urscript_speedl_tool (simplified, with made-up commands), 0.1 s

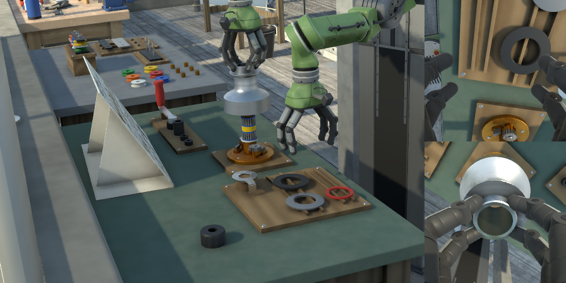R 49 426 1717, 0 100 0, -86 0 51, 24, tips 20 -19 145, 18 20 146, -18 22 146, -18 -22 146. L 182 577 1534, 0 100 0, -89 0 -45, 87, tips 19 52 146, 18 -52 147, -18 -52 147, -18 51 147. Base. Camera 686, -3 34 94, 100 7 0

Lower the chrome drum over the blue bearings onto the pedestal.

right: speedl(in_tool([-0.003, -0.003, 0.026, 0.00, 0.00, 0.00]), a=5)
right: rq_move(237)
right: set_thumb([0.000, 0.000, 0.000])
right: set_index([0.000, 0.000, 0.000])
right: set_middle([0.000, 0.000, 0.000])
right: set_ring([0.000, 0.000, 0.000])
left: speedl(in_tool([0.000, 0.000, 0.000, 0.00, 0.00, 0.00]), a=5)
left: rq_move(78)
left: set_thumb([0.000, 0.000, 0.000])
left: set_index([0.000, 0.000, 0.000])
left: set_middle([0.000, 0.000, 0.000])
left: set_ring([0.000, 0.000, 0.000])
set_base([0.000, 0.000, 0.00])
